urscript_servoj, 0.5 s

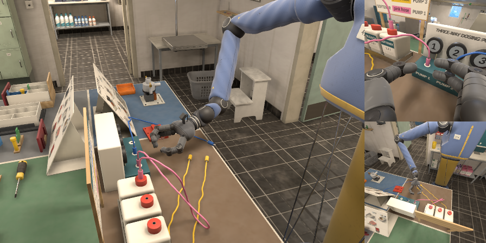R joints 38 69 -94 112 40 -13 142, 720 -339 118, 91 37 -22, 39 -92 9, 35, tips 0 -29 159, 15 28 160, -15 28 160. Torso joints 874. Base. Camera 900 581 764, -26 -83 -49, -96 30 0
servoj([0.6629, 1.1976, -1.6373, 1.9517, 0.7063, -0.2190, 2.4847])
rq_move(197)
set_thumb([0.000, -0.029, 0.159])
set_index([0.015, 0.028, 0.160])
set_middle([-0.015, 0.028, 0.160])
set_torso([0.874])
set_base([0.000, 0.000, 0.0000])

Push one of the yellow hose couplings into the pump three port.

servoj([0.8625, 1.3751, -1.6118, 2.0951, 0.0618, -0.2533, 2.5772])
set_thumb([0.000, -0.029, 0.160])
set_base([0.000, 0.000, -0.0004])
